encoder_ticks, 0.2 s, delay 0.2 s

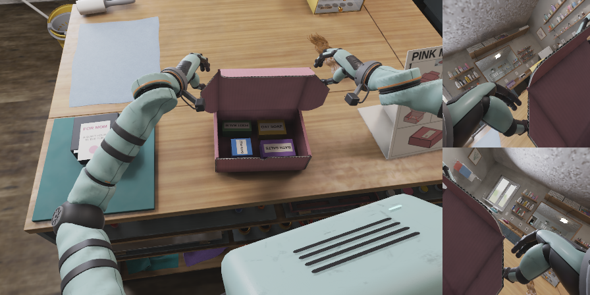R joints 110 81 -104 105 41 -22 96, 635 -220 1064, 42 33 -84, 86 14 49, 30, tips 13 18 104, 17 61 105, 3 61 105. L joints 65 38 -26 95 62 -67 52, 657 74 1063, 36 -39 -85, -83 27 -48, 30, tips 13 -18 104, 18 -60 106, 4 -60 105. Torso joints 212. Base. Camera 105 112 1606, 53 -8 -84, -13 -99 1
3297,2967,865,3248,2517,1797,3146,30,13,18,104,17,61,105,3,61,105,2786,2476,1752,3124,2750,1281,2635,30,13,-18,104,18,-60,106,4,-60,105,212,0,0,2048

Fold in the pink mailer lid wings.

3224,2952,956,3273,2458,1773,3230,31,13,18,104,18,61,105,3,61,105,2780,2445,1751,3128,2747,1313,2637,30,14,-17,104,18,-60,106,4,-60,105,212,0,0,2048
